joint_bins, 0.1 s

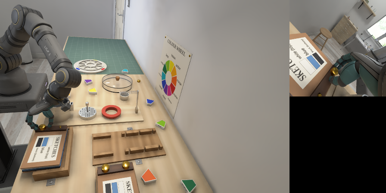R joints 23 36 -33 89 -11 82 129, 258 -346 874, 0 0 -100, -100 -2 0, 31, tips 13 18 104, 20 61 105, 5 63 105. Torso joints 467. Base. Camera 437 -879 1350, 29 79 -54, 95 -27 13

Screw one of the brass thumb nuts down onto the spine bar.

122 118 128 143 115 112 115 96 128 128 128 128 128 128 128 128 128 128 128 128 128
